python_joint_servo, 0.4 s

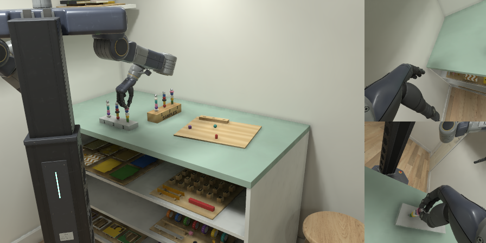R joints 47 68 -86 59 104 -93 -108, 476 -249 122, 0 0 -100, -49 87 0, 4, tips 14 37 124, 24 57 126, 6 55 125, -10 43 56, -22 42 51. L joints -44 40 52 112 -24 -98 -24, 495 182 246, 0 0 -100, -100 0 0, 96, tips 15 12 123, 21 -106 124, 4 -106 125, -13 -107 122, -28 -104 102. Torso joints 662. Base. Camera -1255 -245 683, 92 -15 -36, -17 -98 -2
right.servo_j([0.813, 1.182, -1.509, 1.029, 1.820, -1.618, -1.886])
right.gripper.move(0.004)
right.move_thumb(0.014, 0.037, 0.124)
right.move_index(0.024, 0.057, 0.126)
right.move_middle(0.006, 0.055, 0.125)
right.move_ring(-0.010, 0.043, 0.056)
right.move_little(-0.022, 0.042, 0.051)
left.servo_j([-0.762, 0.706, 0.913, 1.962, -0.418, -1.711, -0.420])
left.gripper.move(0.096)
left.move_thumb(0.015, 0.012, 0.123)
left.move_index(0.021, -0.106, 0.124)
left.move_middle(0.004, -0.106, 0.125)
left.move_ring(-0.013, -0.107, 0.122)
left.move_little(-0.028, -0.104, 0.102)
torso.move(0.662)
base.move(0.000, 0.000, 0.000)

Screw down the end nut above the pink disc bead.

right.servo_j([0.869, 1.174, -1.520, 1.089, 1.827, -1.547, -1.782])
right.gripper.move(0.000)
right.move_thumb(0.021, 0.059, 0.115)
right.move_index(0.021, 0.042, 0.120)
right.move_middle(0.005, 0.047, 0.121)
right.move_little(-0.021, 0.041, 0.052)
left.servo_j([-0.762, 0.707, 0.912, 1.961, -0.419, -1.712, -0.420])
